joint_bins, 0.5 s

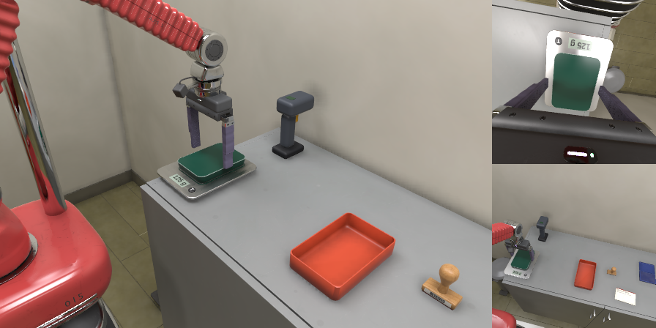R joints -84 20 104 0 56 -6, 73 525 62, 0 0 -100, -100 0 0, 128. Camera 812 1 591, -64 56 -53, 66 76 0

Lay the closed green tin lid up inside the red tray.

128 127 127 128 130 128 254
